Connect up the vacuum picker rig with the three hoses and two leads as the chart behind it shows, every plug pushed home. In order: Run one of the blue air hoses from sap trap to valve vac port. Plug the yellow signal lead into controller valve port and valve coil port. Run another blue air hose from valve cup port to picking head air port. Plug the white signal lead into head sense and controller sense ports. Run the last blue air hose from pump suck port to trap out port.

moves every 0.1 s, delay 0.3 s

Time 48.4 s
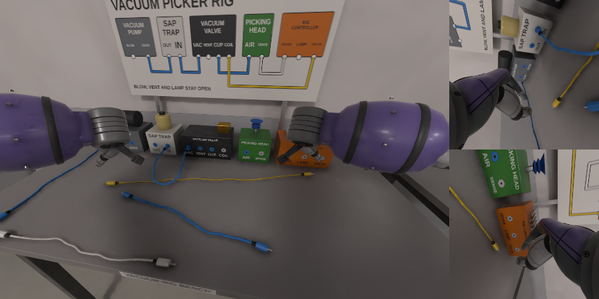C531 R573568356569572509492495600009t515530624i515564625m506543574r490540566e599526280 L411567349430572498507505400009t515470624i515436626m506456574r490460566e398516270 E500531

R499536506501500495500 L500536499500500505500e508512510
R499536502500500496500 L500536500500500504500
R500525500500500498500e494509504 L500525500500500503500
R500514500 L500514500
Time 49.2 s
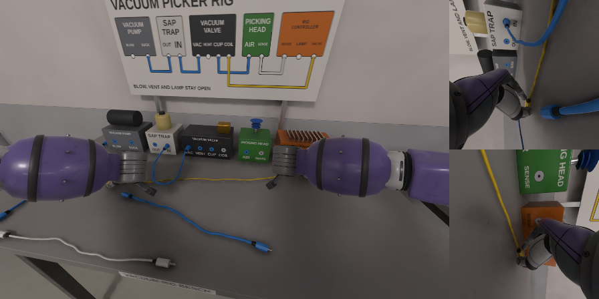C531 R573589361576564509492496600009t515530624i515564625m506543574r490540566e592535285 L411589349423564497508504400009t515470624i515436626m506456574r490460566e403525276 E500531

Rt502499500
hold
Rt502500500i500499500 Li500501500
Rt502505500i500495499m500500499r500500499 Lt502496500i501505499m500500499r500500499
Rt502509498i501491497m500500497r500500497 L500501500t502492498i501509497m500500497r500500497
Rt503512497i502489497 Lt502489497i501511497
Rm500500497r500500497 Lt502490497m500500497r500500497
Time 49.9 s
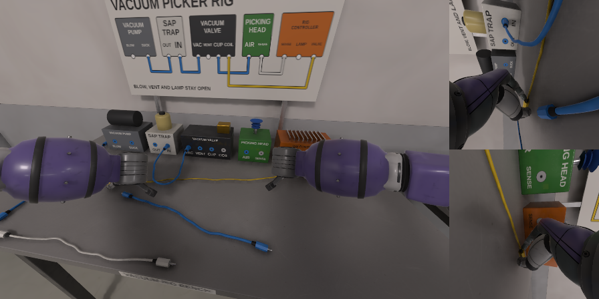C531 R572590361576564509492496600009t513529624i515564625m506543574r490540566e592536285 L411590349423564497508504400009t514470624i515436626m506456574r490460566e403526276 E500531

Rm500500497r500500497 Lt502494499i501505499m500500497r500500497
Ri501493498m500500497 Lt502493498i501506498m500500497r500500497
Rm500500497r500500497 Li501507498m500500497r500500497
Rt501508498i501492497m500500497r500501497 Lt502492498i501508498m500500497r500500497
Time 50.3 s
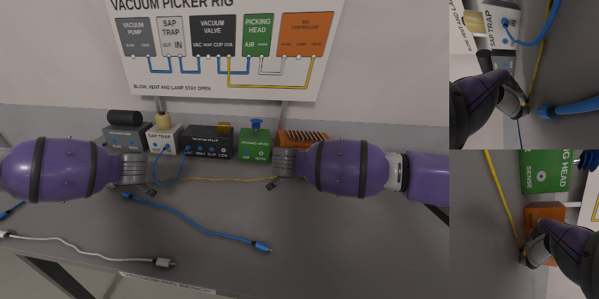C531 R573590361576564509492496600001t514535623i516558624m507544571r490540563e592536285 L411590348423564497508504400001t514465623i516442624m506456571r490460563e403526276 E500531

Lm500500497
Rm500500497r500501497 Lm500500497r500499498
R500500499t502510497i502490497m500500497r500501498 Lt502489497i502510496m500500497r500499498
R500495496500499500500t502513496i502487496r500501498 L500495496500501500500t502486496i502513495
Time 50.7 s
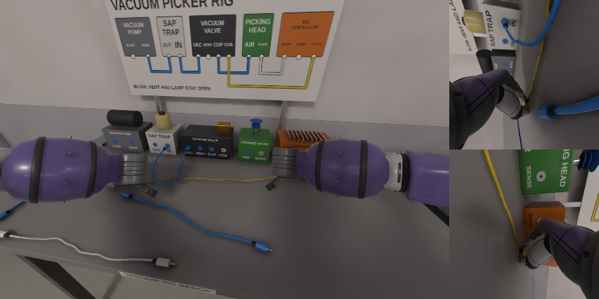C531 R573590361576564509492495600001t514535623i516558624m507544567r490541559e592536285 L411590349423564497508504400001t514465623i516442624m506456568r490460559e403526276 E500531

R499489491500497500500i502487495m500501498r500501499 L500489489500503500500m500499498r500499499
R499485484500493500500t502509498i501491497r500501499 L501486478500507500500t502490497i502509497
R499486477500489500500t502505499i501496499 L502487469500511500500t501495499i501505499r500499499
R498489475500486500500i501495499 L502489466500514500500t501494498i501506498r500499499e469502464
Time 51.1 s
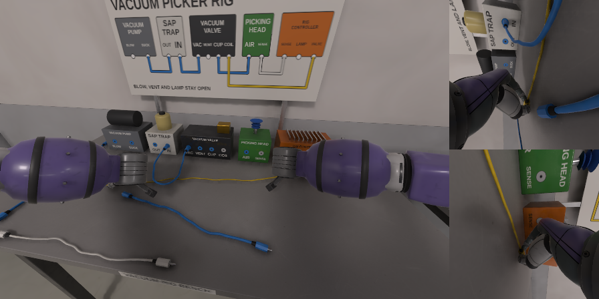C531 R573589360576564509492496600001t514535623i516558624m507544564r490542556e593536284 L411589348423564497507504400001t514465624i516443624m506456564r490459557e402525276 E500531

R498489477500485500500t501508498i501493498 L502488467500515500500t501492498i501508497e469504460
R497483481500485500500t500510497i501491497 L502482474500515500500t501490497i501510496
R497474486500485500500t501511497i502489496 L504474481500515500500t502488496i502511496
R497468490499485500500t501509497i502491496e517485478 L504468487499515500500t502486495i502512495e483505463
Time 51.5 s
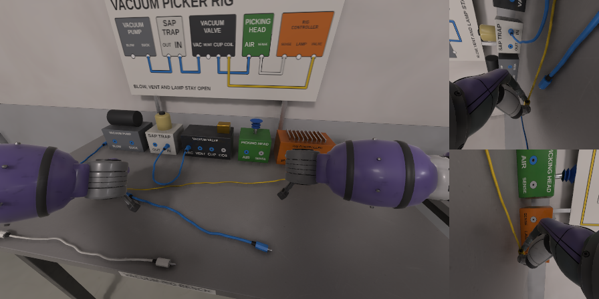C531 R572583352574564521476495597002t515534624i516558625m507545563r490543556e602532277 L412583337424564509492505400002t514465624i516442625m506455563r490458556e392524264 E500531

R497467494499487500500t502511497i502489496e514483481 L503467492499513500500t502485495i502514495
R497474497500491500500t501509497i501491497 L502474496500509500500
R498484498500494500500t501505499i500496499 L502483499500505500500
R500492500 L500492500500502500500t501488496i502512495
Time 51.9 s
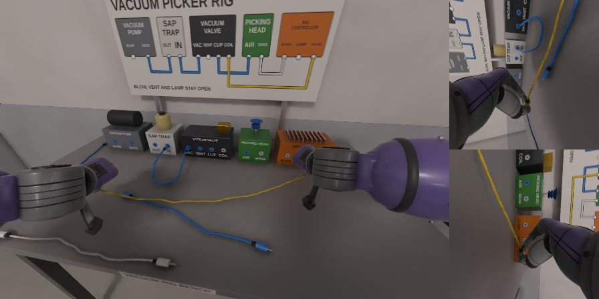C531 R570573346567564537455495589001t514535624i517557625m507545563r490543556e612528268 L414573328428564526469505405001t514465624i517443624m506455563r490457556e382526248 E500531

Rr500500501 L500498500500501500500t501493498i501507498
Rt501506498i501493498 Lt501495499i501505499
hold
Li501506498r500500501
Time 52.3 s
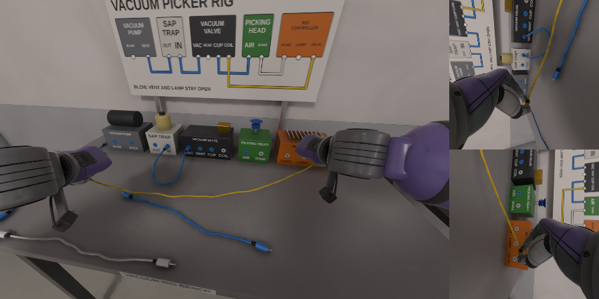C531 R569565345563564544446496584002t514535624i516558625m507545563r490543556e615525263 L415565327431564533460504408001t514465624i516443625m506455563r490457556e380526242 E500531

Lt500493498i501508497
hold
hold
hold
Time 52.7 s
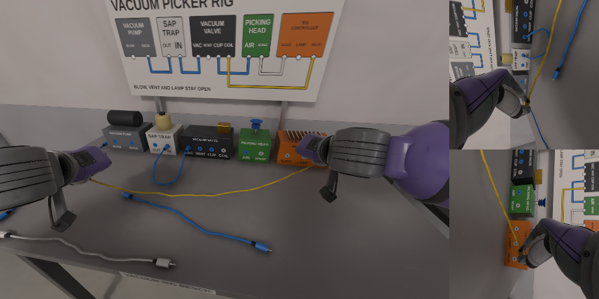C531 R569565346563564544446496584002t514534624i516558625m507545563r490543556e615525263 L415565327431564533460504408002t514466624i516442625m506455563r490457556e380526242 E500531

hold
hold
B500499498
B500494488
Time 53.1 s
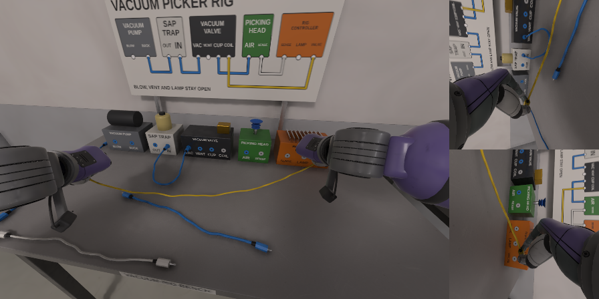C531 R569565346563564544446496584002t514534624i516558625m507545563r490543556e615525263 L415565327431564533460504408002t514466624i516443625m506455563r490457556e380526242 E500531

B499486471
B498479456
B497477452
B498480459
B499488476
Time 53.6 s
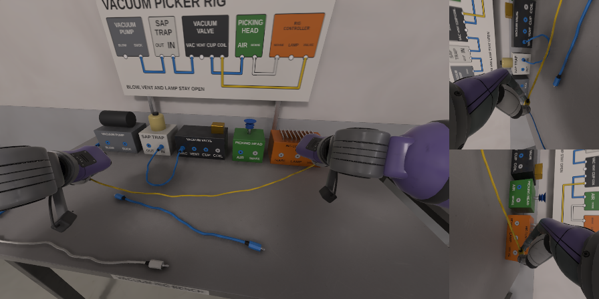C531 R570565346563564544446496584002t514534624i516558625m507545563r490543556e617525262 L415566327431564533460505408002t514466624i516443625m506455563r490457556e383526244 E500531

hold
hold
hold
hold
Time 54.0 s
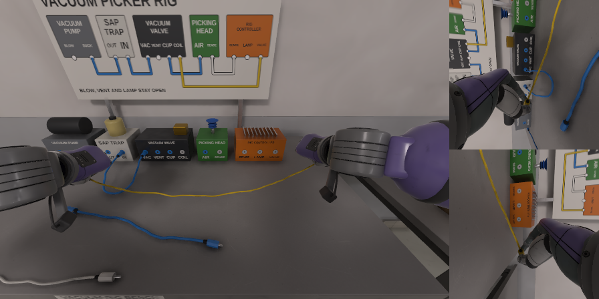C531 R569566346563564544446495584002t514534624i516558625m507545563r490543556e615525263 L415565327431564533460504408002t514466624i516443625m506455563r490457556e380526242 E500531

hold
hold
hold
hold
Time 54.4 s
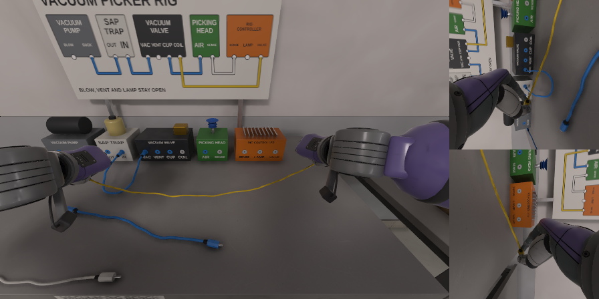C531 R569565346563564544446496584002t514534624i516558625m507545563r490543556e615525263 L415565327431564533460504408002t514466624i516443625m506455563r490457556e381526242 E500531

hold
R498500501500497500500 L505500503500504500500
R496500503500493500500 L511500507500508500500
R494501505500489500500 L517501511500512500500
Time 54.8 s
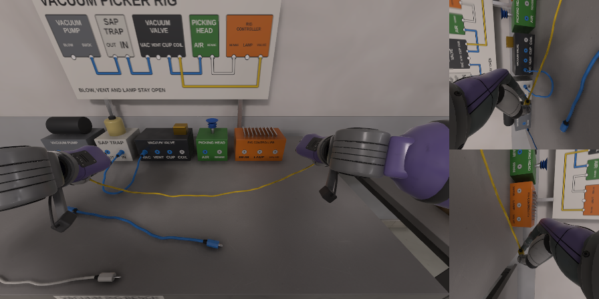C531 R569565346563564544446496584002t514534624i516558625m507545563r490543556e615525263 L415565327431564533460504408002t514466624i516443625m506455563r490457556e380526242 E500531

R492501506500486499500 L521501514500516501500
R491501507500485499500 L523502516499518501500
R492502507499485500500 L523502516499518500500t501491497i501509497
R492502507499484500500 L523502516500517500500t502489497i502510497
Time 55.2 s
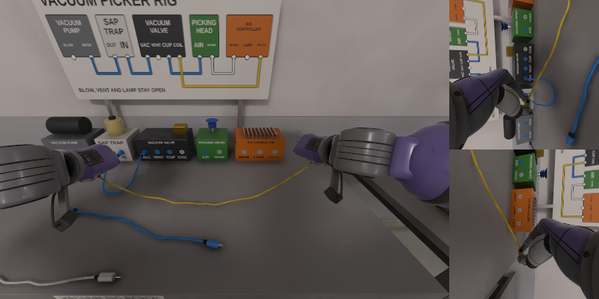C531 R568565347559564549439496579002t514534624i516558625m507545563r490543556e616525262 L419565330435564540451504413002t514466624i516443625m506455563r490457556e381526243 E500531

R491502508500484500500t500507498i501492497m500500501 L523502516500518500500t501487497i502512496r500500499
R492503508500484500500t500509498i501491497 L522502516500518500500t502486496i503514495
R492503507499484499500t501511497i502489496 L522503516500518500500t502485495i503516494e506493510
R492503507500485499500t501509498i501491497m500500499r500500499e500494501 L523503516500518501500t502484494i502516493
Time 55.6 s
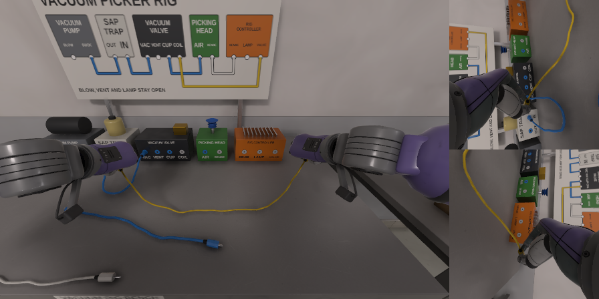C531 R563566351545564562420497560002t514534624i516558625m507545563r490543556e617526260 L431566339448564557428503431001t514465624i516443625m506455563r490457556e382525246 E500531

R491503508500485500500t502511497i502489496 L523503517500517501500
R491505508499484500500t502509498i501491497 L523505517499518500500
R492506508499484500500t502511497i502489496 L522506517499518500500e510495516
R492506509500484500500t502509497i501491497 L522506517500518500500e511499518
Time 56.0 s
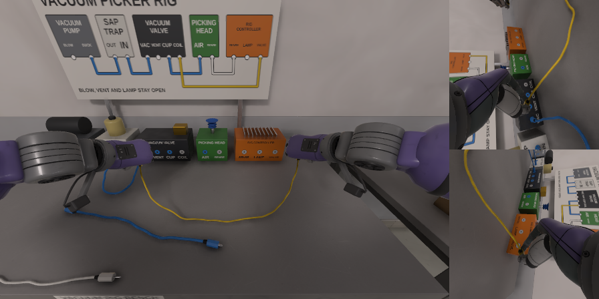C531 R558568355531564571409499541002t513535624i516557625m507545563r490543556e618525259 L441568347464563569412501453001t513465624i516443625m506455563r490457556e384523251 E500531

R492507509500485499500t502511496i502489496e493493509 L522507517500517500500e512498518
R492509509500486499500t502509497i501491497e494505510 L521509517500517500500e514499520
R493513509499486500500t502508498i501492497 L519513517500516501500e512512521
R494513508500489500500t501507498 L516512514500512500500t504485495i502513495e510520516
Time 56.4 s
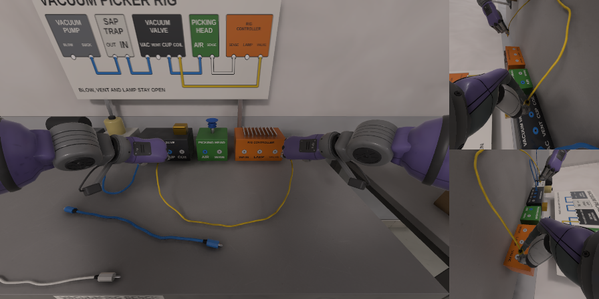C531 R554570358513564576402499518001t514535624i516557625m507545563r490543556e616522261 L452570354483564575403501478001t513465624i516443625m506455563r490457556e389521259 E500531

R496513504500493500500t501509498i501491497 L510513508500507500500t504484494i502515494e505518509
R498508502t501509498i501492498 L504508503501504500500t504485495i502513495
R499504500t502507498i501494498 L501504501t503490497i502509497
Rm500500501r500500501 L500502500500500500500t503493498i501506498
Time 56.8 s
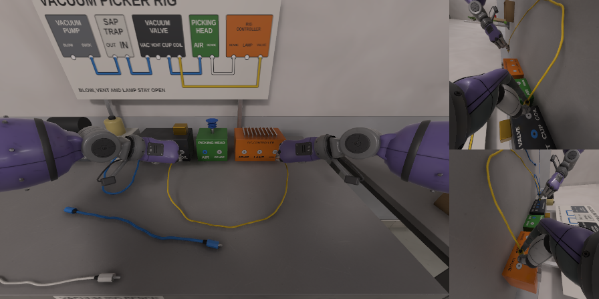C531 R551576362501564577400500501002t514534624i516557625m507545562r490543556e613527265 L460576361498565576400500497001t513465624i516443625m506455563r490457556e394525267 E500531

Lt502493498
Rt501507498 L500500500r500500501
hold
hold
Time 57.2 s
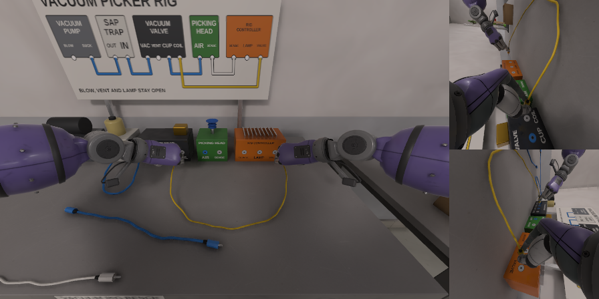C531 R550577362500564577400500500002t514534624i516557625m507545563r490543556e613529266 L461578362499564577400500499002t515466624i516443625m506455563r490457556e395528268 E500531

R501505509 L500504508
R502509517 L499508517
R501510522 L500509522
R500506522 L500506522
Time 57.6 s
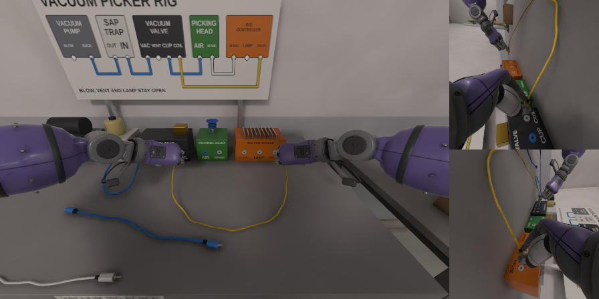C531 R551577363500564577400500500002t514534624i516558625m507545563r490543556e613529266 L461578362499564577400500499002t515466624i516442625m506455563r490457556e395528268 E500531

R500503517 L500503517
R500501512 L500501512
R500499508 L499500508
R500499506 L500499505
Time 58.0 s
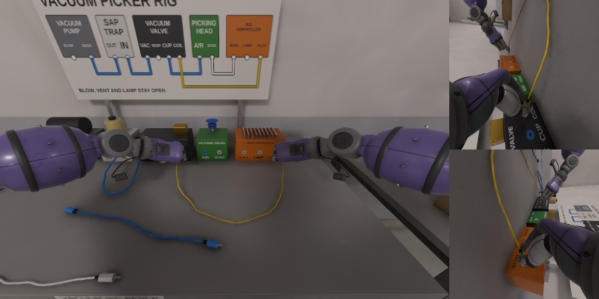C531 R551581372499565576400500500002t514534624i516558625m507545563r490543556e608534272 L460581371499564576400500499002t515466624i516442625m506455563r490457556e399533273 E500531

R500500504 L500500503
L500500503
R501500502
R501500503 L499499502t500493498m500500501
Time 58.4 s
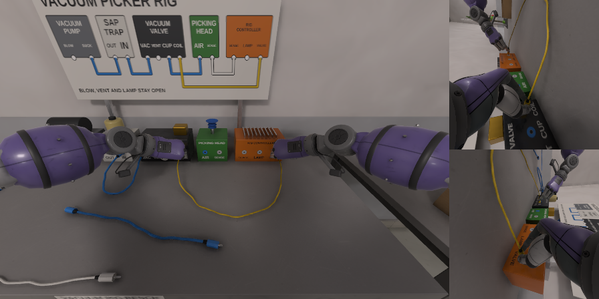C531 R551581375499565576400500499002t514534624i516558625m507545563r490543556e606536275 L460581374499564577400500499002t515465624i516442625m506455563r490457556e401535275 E500531

R500499503 L499500503
Rt500508498i501492498 L500500503t500492498i502508497
Rt500510497i501490497 Lt500490498i502510497
R500500502t501512496i502488496r500500499 L500500502t500489497i501511496m500500499
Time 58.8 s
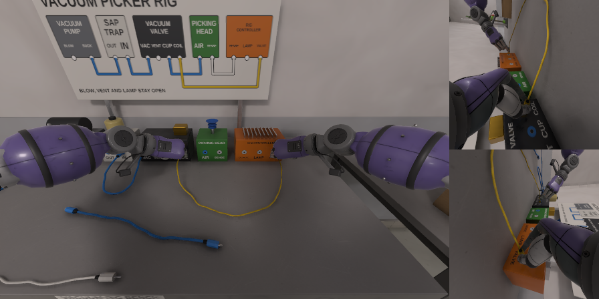C531 R551581376500565576400500500002t514534624i516557625m507545563r490543556e605536275 L460581375499564577400500499002t515465624i516442625m506455563r490457556e402536276 E500531

Rt501513496i502487495 Lt500487496i501513496r500500499
Rt501515495i502486494m500500499 Lt501485495i502514495
Rt501516495i502485494 Lt501483494i503516494
Rt502517494i503484493 Lt501482494i503517493
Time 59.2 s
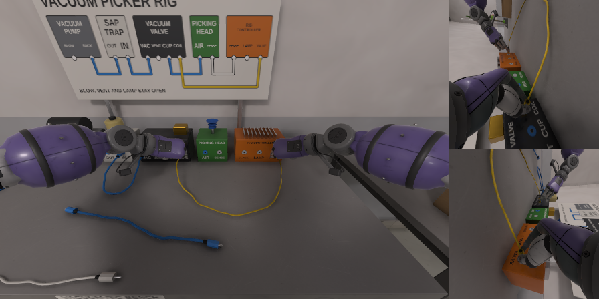C531 R551581376500565576400500500001t514535624i516557625m507545563r490543556e605536275 L460581375499564577400500499002t514465624i516443625m507455563r490457556e402536276 E500531

R500500503t502518494i503483493 L500500503t502481493i503518492
R500500504
R500500504t502519493 L500500504
R500501505
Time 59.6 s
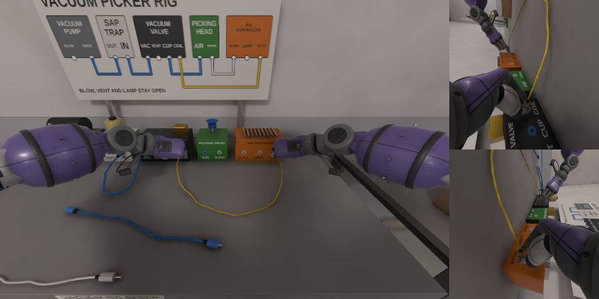C531 R551581376500565576400500500001t514535624i516556624m507545562r490543556e605536275 L460581375499564577400500499001t514465624i517443625m507455563r490457556e402536276 E500531

R500501506 L501501505
R500501505
L500500504
L500500503
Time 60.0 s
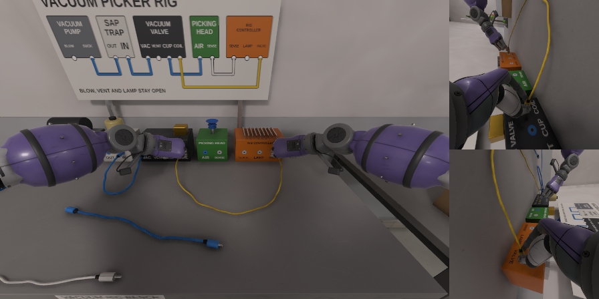C531 R551581377500565576400500500001t514535624i516556625m507545562r490543556e604536276 L460581376499564577400500499000t515465624i519444625m507455563r490457556e403536277 E500531

hold
hold
R500501504t503529487i506473486m500500501r500500501 L500500504t504471487i503528485m500500501r500500501
R500502505t505539479i508464477 L500500505t506461478i505537476
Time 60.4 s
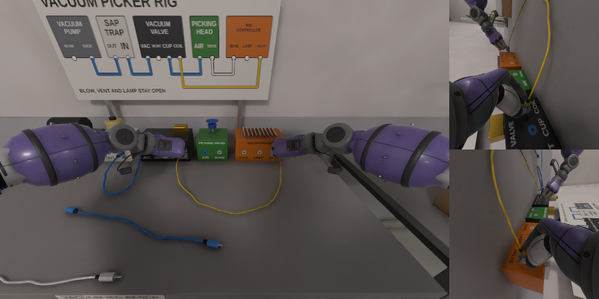C531 R551581377499565576400500499001t514535624i516556625m507545562r490543556e604537277 L460580376499564577400500499000t515465624i519443625m507455563r490457556e403536277 E500531

R500502506t505540478i508463476 L500500506t506460477i506538475
R500502507501501500500 L500500507t506460477m500500499
R500501507r500500499 L499500508500499500500r500500499
R501501508i508462475m500500499 L499500508
R501501509 L499501509
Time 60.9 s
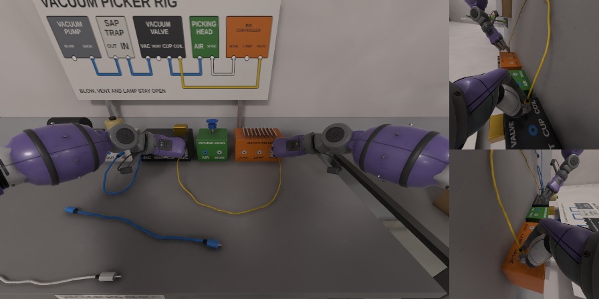C531 R551581378499565576400500499000t515536624i516556624m507545563r490543556e603537277 L460580377499565576400500499000t515464624i517443625m507455564r490457556e403536278 E500531

R501502509500501500500 L499501510
R500502508 L498500510
R501501508 L499500509
Lt505462479
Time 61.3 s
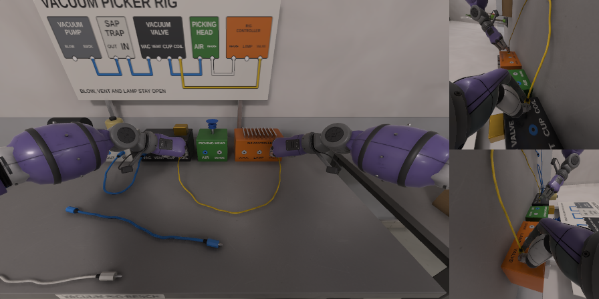C531 R551581379500564577400500500000t514536623i517557625m507545563r490543556e603537278 L460580378499565576400500499000t516463623i517443625m507455563r490457556e404537278 E500531

hold
hold
R501501506t502521492i503479491e499497501 L499500506t502479491i504522490
R501501504t500499500i500499500 L499500504t500499500i500501500e500496501
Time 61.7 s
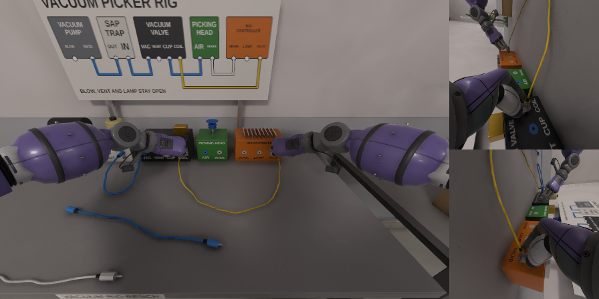C531 R551581379500565576400500501000t514536623i517557624m507545562r490543556e602537278 L460580379499565576400500499000t516463624i517443625m507455562r490457555e405537279 E500531

R501501503i499501500 L499500503t500501500i501499500
R500501502t499499500i499501500 L499500502t500501500i501498500
R500500500t499498500i499501499 L500501499t500501499i501499499
R500499498i500501499 Lt500502500i500498500
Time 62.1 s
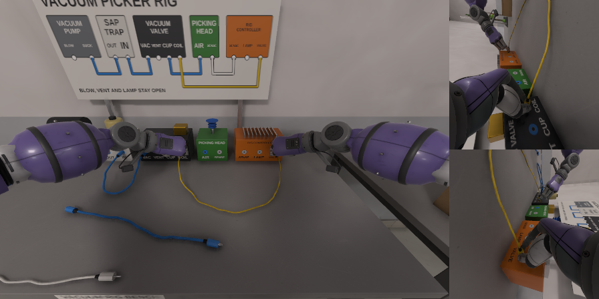C531 R551580379500564577400500501002t515535624i518558625m507545562r490543556e603536278 L460580378499565576400500499001t516465624i516441625m507455562r490457555e405536278 E500531

Rt500490500i499509500m500499504r500498504 Lt500509500i499491500m500501504r500501504
Ri498513500m500499503r500499505 L500500499t499510500i498489500m500501506r500503506
Ri499509500m499498508r500499505 Li499493500m500499507r500503507
Ri499502500m499499507r500499506 Lt499504500m500500506r500501506
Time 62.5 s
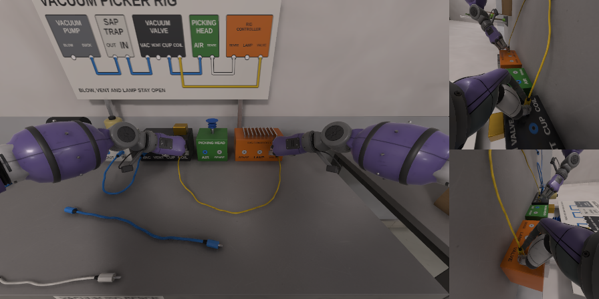C531 R551580379501564577400500501004t514533624i517560625m507545562r490543556e603535277 L460580378499564576400500498004t516466624i517439625m507455562r490457555e404535278 E500531

R500499499m500500506 L500499500m500500505r500500504
R501494498m500500502r500499504 L500494498t500501501m500501504
R502487496500501500500m500501502 L500487495500499500500r500500502
R504479490500505500500 L497479490500495500500r500500501
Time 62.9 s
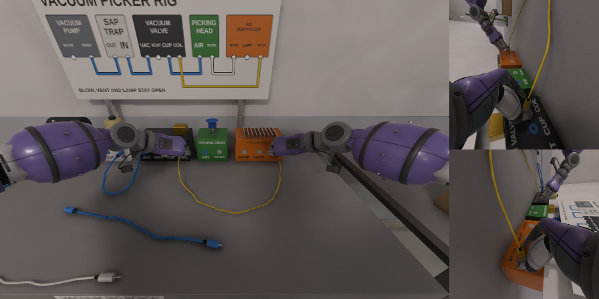C531 R551580379501564577400500501017t514524624i515571625m506542571r490541563e603535277 L460580378499565576400500498018t515476624i515430625m507456571r490460564e404535278 E500531

R505476486500508500500t501501500i500498500m500501502 L494476486500491500500t500497500i499501500
R506480485500511500500t501504500i500496500 L492480485500489500500t500494500i499504500
R507488486500513500500 L492488486500487500500e496465489
R506493487499514500500i500496500 L493493487499487500500i500504500e497472490
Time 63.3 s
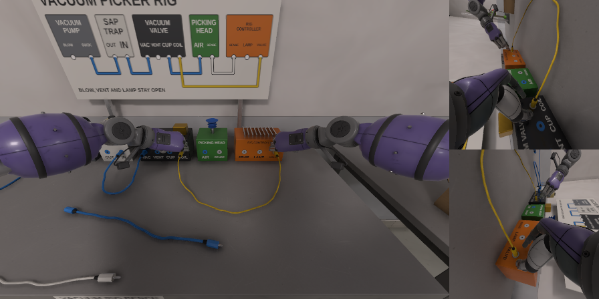C531 R552573375504564577400500506018t514524624i515570625m506543573r490540566e605531275 L459573375495564576400500493019t515477625i516430625m507457574r490460566e402530276 E500531

R502496489499513501500t500503500 L496495490499488499500t501498499
R499498491499512501500i500496499 L497498493499488499500t501491498i502509498m500500499r500500498
R498498493499513501500t500499500i500499500 L498499495500487499500t500499500i500501500m500500501r500499500
R497499493499516501500t500502500i500497500 L498499495500485499500t500493498i501507498m500500499r500500499
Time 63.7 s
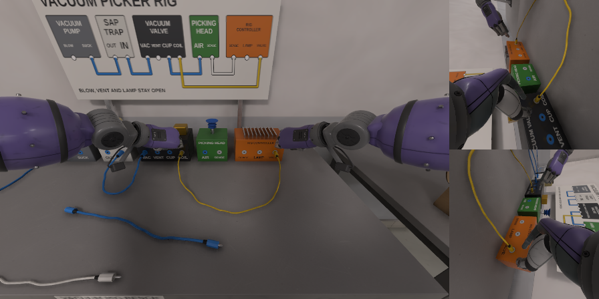C531 R555569370517564575402500522013t515527624i515566625m506543574r490540566e608516270 L456568369483564575402500478011t515471625i515433625m507457574r490460566e399517271 E500531

R496498494500518501500t501510497i502490497m500500498r500500498 L498498496500484499500t499505501i499497501m499500501r500500501
R495498494500519502500t500500501i500499500m500500501r500500501 L498499496499484499500
R494499494500518502500t499498501i499504501m500500501r500500501e490501511 L498500496499484499500
R494500494500518501500 L499499496500483498500
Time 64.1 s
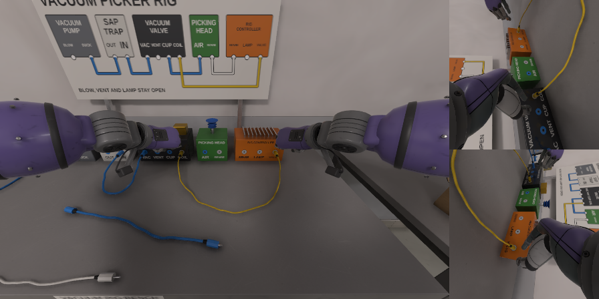C531 R555568366533565568410499544009t515529624i515563625m506544574r490540566e609517269 L454567366468565569410501456002t515465623i516439624m507457573r490460565e398520270 E500531

R494499494500518501500 L499499496500484498500
R493500494500518502500i500501500 L499500496500484499500e511497510
R493500494500518501500 L500500497500484499500
R494500495500519501500 L500500497500483499500
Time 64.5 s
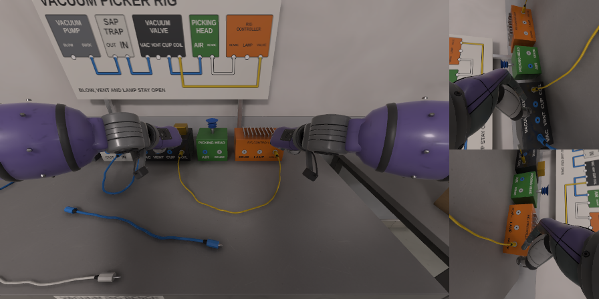C531 R553567363549566557426497567009t515530624i515564625m506544575r490540566e606519273 L453567364454567558424503436010t515471624i515436625m506457574r490460566e400522273 E500531

R493500495500518501500 L499501498499484499500
R493500495499518501500 L499501498499484499500
R493500495499518501500e476496515 L499500498499484499500
R493501496499518502500e476497514 L499500498500484499500
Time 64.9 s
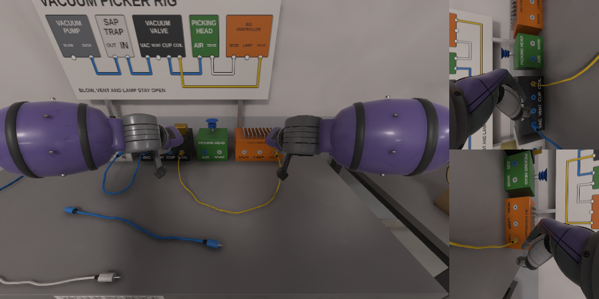C531 R551567360560568542447495585010t515529624i515564625m506544575r490540566e598519279 L452567362442568545441504419010t515471624i515436625m506457574r490460566e404521277 E500531

R494501496500518501500e476498513 L499500498500484499500
R494500496500518501500 L499501498499484499500
R493500496499517501500 L499501498499484499500
R493501496499517501500e474497510 L499501498500484499500e518498510
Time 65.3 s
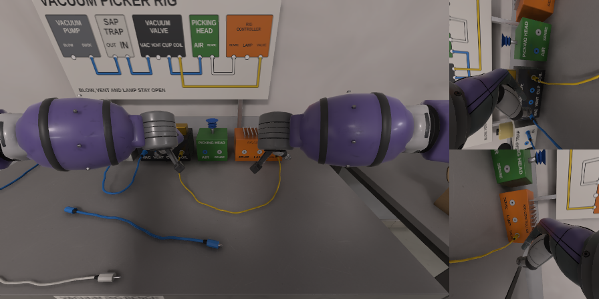C531 R549567358567570526468495595010t515529624i515564625m506544575r490540566e588518286 L451567361435569532460505408010t515471624i515436625m506457574r490460566e411521282 E500531

R494500497500516501500e477497508 L500500499500486499500
R496499497500511501500e485499505 L499500499500490499500
R498500498500506501500 L500500499500494499500
R499500500500503500500
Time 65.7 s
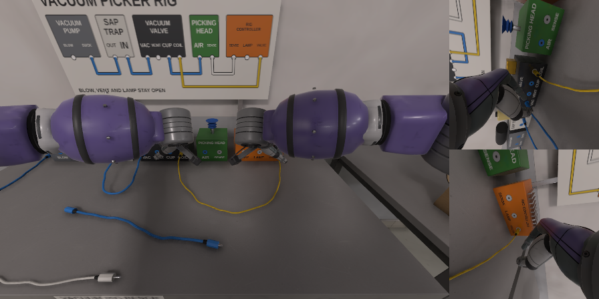C531 R546568355570571505498496600010t515529624i515564625m506544575r490540566e578517290 L450568359431571513486505401010t515471624i515436625m506457574r490460566e418521286 E500531

hold
hold
hold
B499501500
